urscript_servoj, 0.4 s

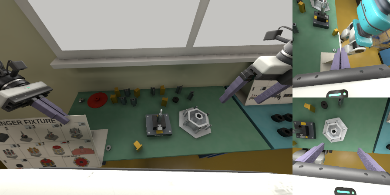R joints 96 76 -79 115 -81 104 -140, 379 -365 297, 0 0 -100, 0 -100 0, 128. L joints 78 85 -84 100 -45 94 120, 305 314 251, -33 -67 -66, -86 -7 50, 3. Torso joints 398. Base. Head 1 52. Camera 145 1 600, 62 1 -79, 2 -100 0
servoj([1.6836, 1.3228, -1.3836, 2.0043, -1.4205, 1.8234, -2.4434]) # right
rq_move(0) # right
servoj([1.3655, 1.4792, -1.4734, 1.7507, -0.7811, 1.6406, 2.1015]) # left
rq_move(250) # left
set_torso([0.398])
set_base([0.000, 0.000, 0.0000])
set_head([0.0157, 0.9067])

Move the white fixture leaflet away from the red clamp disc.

servoj([1.3657, 1.4814, -1.4728, 1.7530, -0.7824, 1.6371, 2.0995]) # left
rq_move(188) # left
